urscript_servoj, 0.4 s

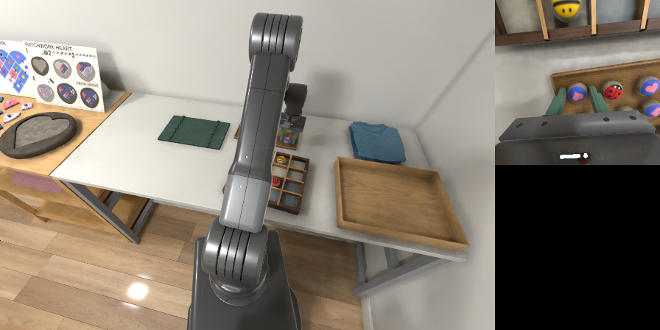R joints 19 57 71 0 52 5, 591 -256 845, 0 0 -100, 41 91 0, 45. Torso joints 476. Base. Camera -91 -9 1512, 63 -6 -77, -10 -100 0
servoj([0.3400, 0.9956, 1.2440, 0.0037, 0.9050, 0.0819])
rq_move(150)
set_torso([0.476])
set_base([0.000, 0.000, 0.0000])

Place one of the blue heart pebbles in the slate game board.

servoj([0.3421, 0.9930, 1.2491, 0.0071, 0.8953, 0.0777])
rq_move(164)
set_base([0.000, 0.000, 0.0002])
